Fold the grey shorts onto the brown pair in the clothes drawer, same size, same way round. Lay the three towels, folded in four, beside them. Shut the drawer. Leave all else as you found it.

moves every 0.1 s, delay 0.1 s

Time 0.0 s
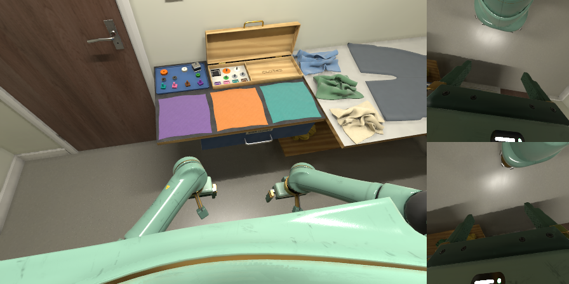C559 R570703305500600500401500485110e604597268 L486677299500600500401500485110e449613237 E491559

hold
E490497
E466489
E432479
E401470
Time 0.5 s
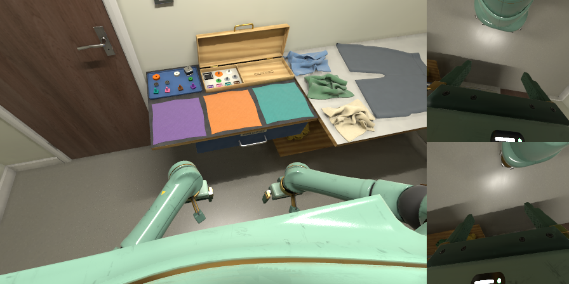C557 R561704312500600500404500473110e599597279 L479678296500600500404500473110e449614230 E484557

E382464
E381463
E397468
E429478
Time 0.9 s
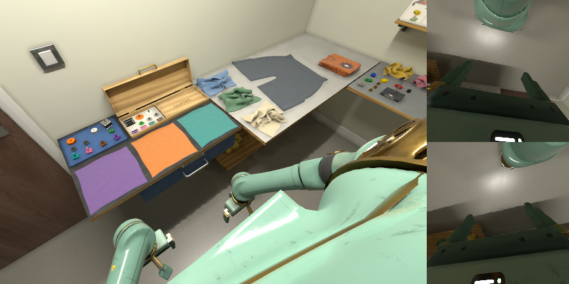C548 R511707329500600500431500427110e561601321 L449681273499600500431500427110e457617201 E453547

hold
hold
hold
hold
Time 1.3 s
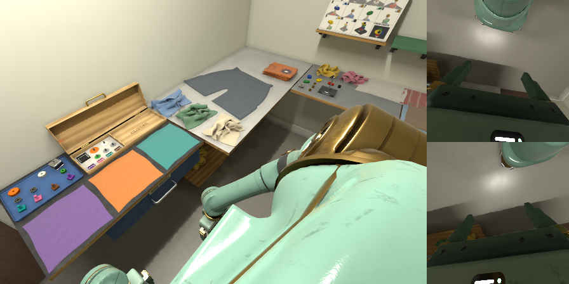C546 R502708329500600500438500422110e553601325 L445681268499600500438500422110e460617197 E448546

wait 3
E490496
E465486
E432472
E404460
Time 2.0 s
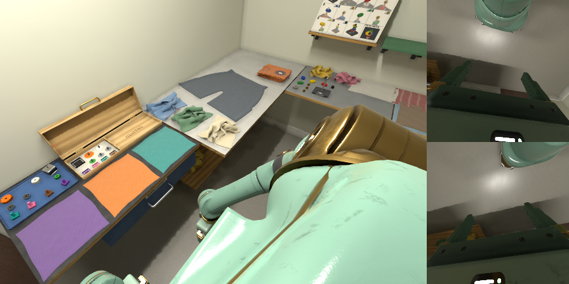C543 R490709328500600500448500415110e541602330 L441683260499600500448500415110e464618191 E441543

E393455
E401459
E429471
hold
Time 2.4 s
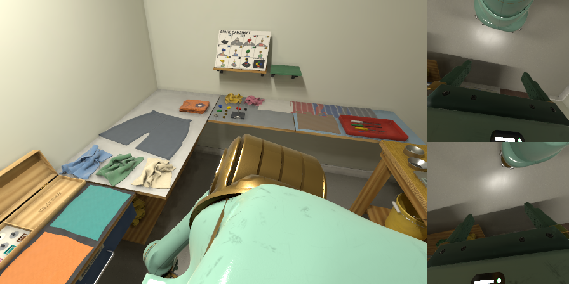C534 R453712315500600500484500401110e500606336 L434686233499600500484500401110e481622179 E419534

hold
hold
hold
hold
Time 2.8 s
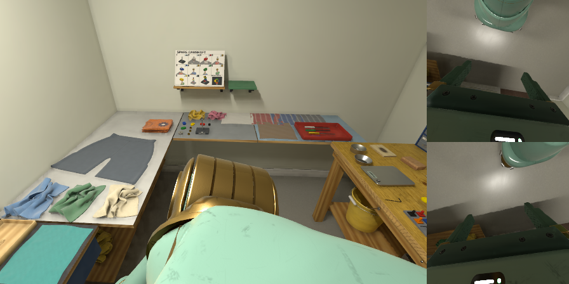C532 R446713309500600500493500400110e490606335 L434687227499600500493500400110e486623177 E414532

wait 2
E506500
E519500
E540500
E564500
E588500
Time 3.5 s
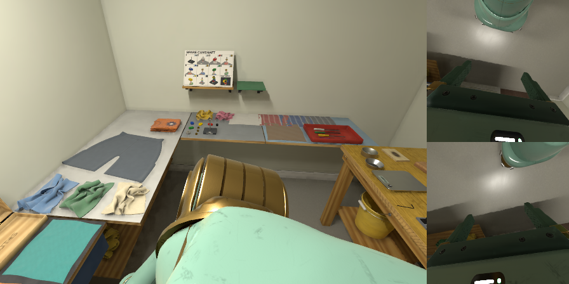C532 R454713315500600500483500401110e501606336 L434687234499600500483500401110e481623179 E420532

E610500
E630500
E648500
E662500
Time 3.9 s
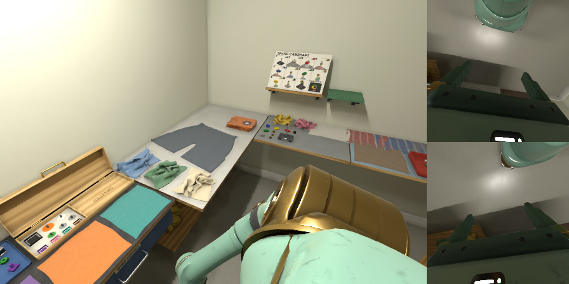C532 R500713327500600500439500421110e551606324 L445687264499600500439500421110e461623194 E448532

E673500
E678500
E682500
E681500
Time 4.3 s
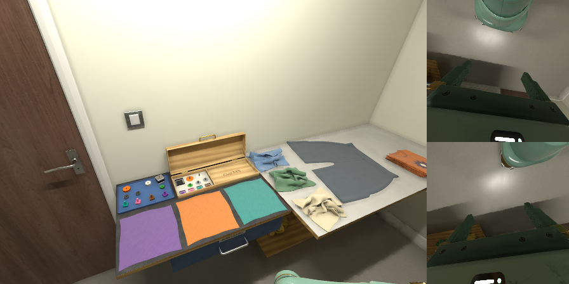C532 R568713301500600500401500483110e604606265 L485687293500600500401500483110e449623231 E490532

E675500
E664500
E652500
E636500
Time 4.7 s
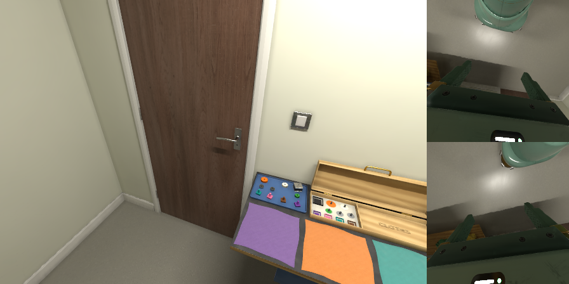C532 R601713236500600500417500555110e602606185 L535687287500600501417500555110e466623266 E534532

E616500
E594500
E570500
E544500
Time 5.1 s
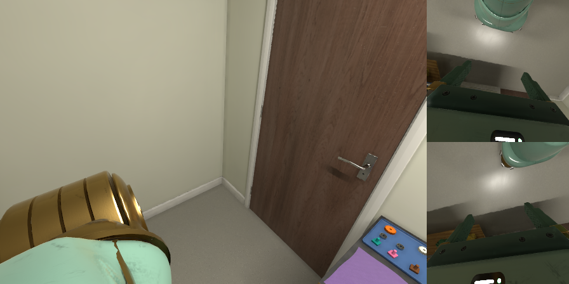C532 R593713187500600500453500589110e569606142 L560687264500600500453500588110e489623279 E562532

hold
hold
hold
hold
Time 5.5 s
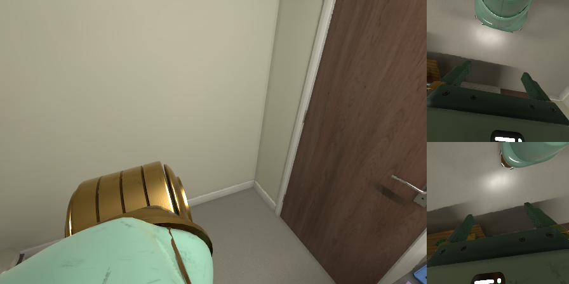C532 R588713177500600500464500593110e559606135 L563687257500600500464500593110e495623280 E569532

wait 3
E493501
E474506
E447513
E416520
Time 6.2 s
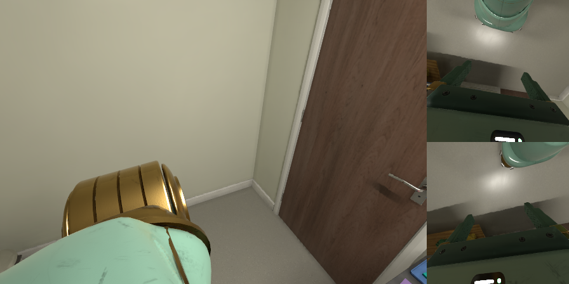C533 R591713182500600500458500591110e564606139 L561687261500600500458500591110e492622280 E565532

E388527
E364533
E347537
E338539
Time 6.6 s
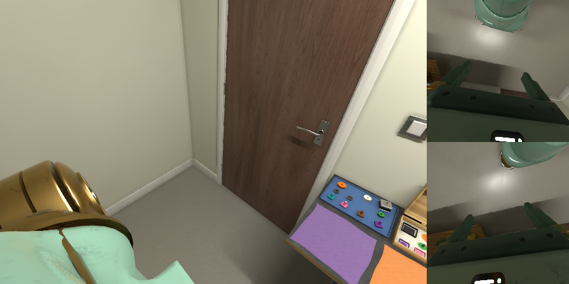C539 R601710230500600500421500561110e598604179 L539684285500600501421500561110e469620270 E538539

E337539
E345538
E359534
E381529
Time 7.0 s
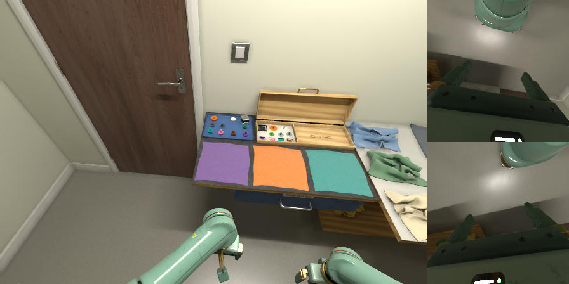C549 R577707295500600500400500496110e608600254 L494680298500600500400500496110e450616240 E498549

E409522
E442514
hold
hold
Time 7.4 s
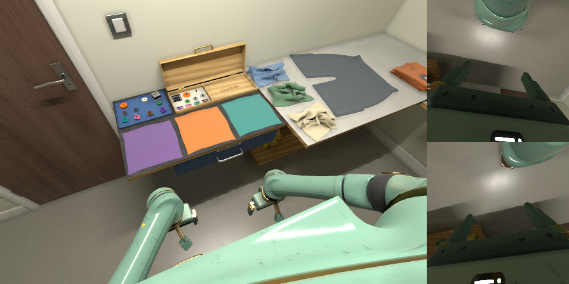C554 R548705320500600500409500459110e591598293 L469679291500600500409500459110e450615221 E476554

hold
hold
hold
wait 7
R499492506505495498496 L491499498
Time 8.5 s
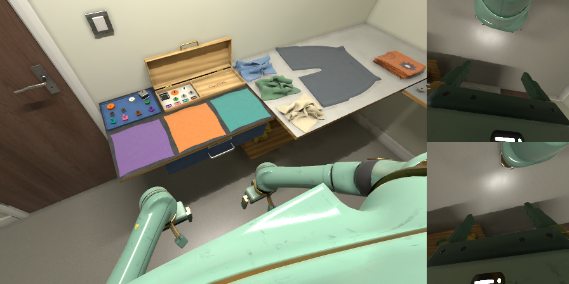C555 R545705321500600500410500457110e589598295 L468679290500600500410500457110e450614220 E474554

R497483513510489496493 L482498497
R496480515512487496500 L478498496
R496480516512487496496 L479497496
R496480515512487496500 L479498496
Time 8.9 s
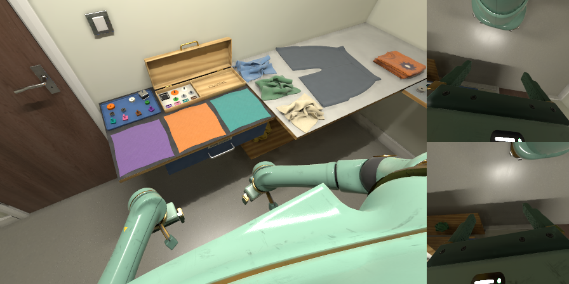C555 R544697327504599516419513442099e593596296 L459678289500600500410500457110e446615218 E474554

R496480515512488496497 L479498497
R496480515513488496500 L478498496
R495480515513487495496 L479497496
R496480515512487495500 L479497496
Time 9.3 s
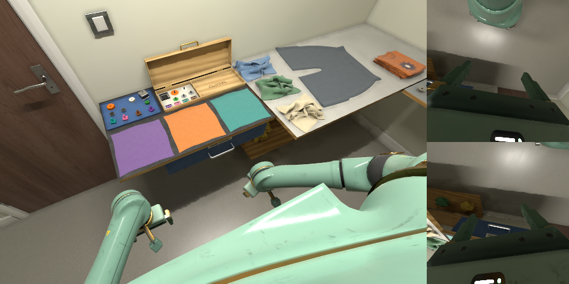C555 R542688334505593535433529432092e595594296 L450677287500600500410500457110e441615215 E474554

R496480515512487496497 L479498497
R495480515512487496500 L479498497
R495480515512488496496 L480497496
R495479515512488496500 L478497496
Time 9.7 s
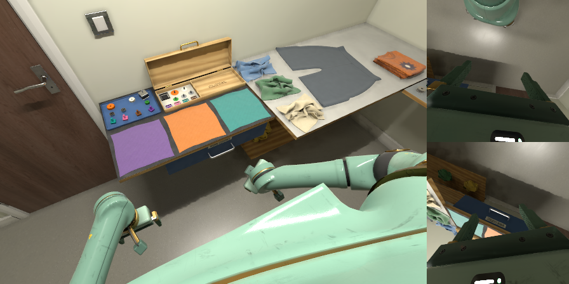C555 R540680340502585552449546427085e597592297 L441676286500600500410500457110e437615213 E474554

R494478515512487496497 L479498496e486501496
R495479515512487496500 L479498497
R495479515512488496496 L479497496
R494479514512488496500e504492506 L479497496
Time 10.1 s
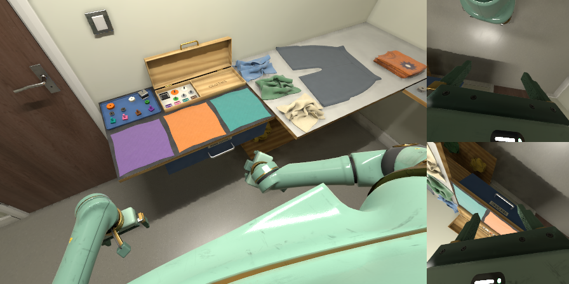C555 R538669347496575566466561429078e600589298 L432674284500600500410500457110e431614211 E474554

R494479513512487496497 L479498496
R494479513512487496500 L479498497
R495479514512488496496 L479497497
R494478514513487496500 L479497496
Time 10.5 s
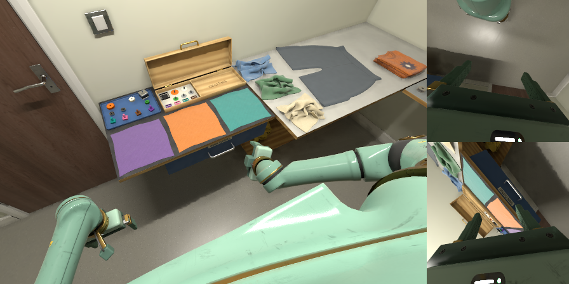C555 R535660353486562577484575436071e602585301 L423673283500600500410500457110e426613210 E474554

R493478513513487496497 L479497496
R493479512512487496500 L479498496
R494479513512487496496 L479498496
R494479513512488496500 L479497497
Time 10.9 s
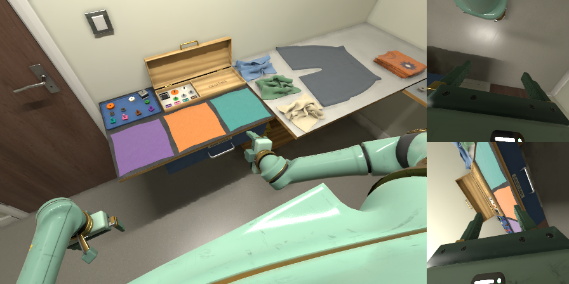C555 R532651359474549583500586450064e604581302 L413672281500600500410500457110e422612209 E474554

R494478512512488496497 L480497497
R493478512512487496500 L478498496
R493480511511488496500 L481498496
R497488507507493497500 L488498497
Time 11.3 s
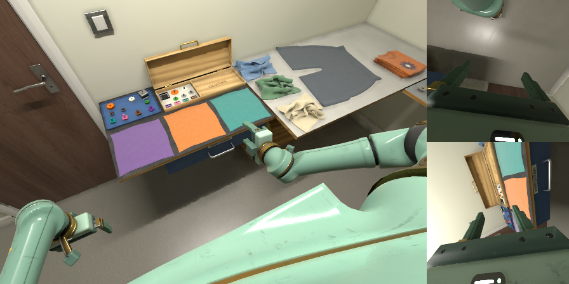C555 R529642364461536585514593467061e606577304 L405671279500600500410500457110e417610208 E474554

hold
R500499500 L500500500
hold
hold
R500500500
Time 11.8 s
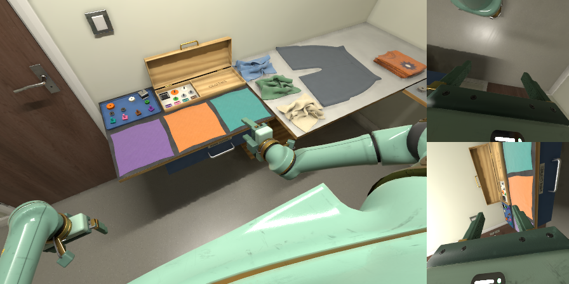C555 R529641365460534585515594469061e606577304 L403671279500600500410500457110e417610208 E474554

R500502500
R500503500e501504499 Le499503500
R500504499e502506498
R500506499e502508497 L500499500
R500507500e502509497 Le499507500
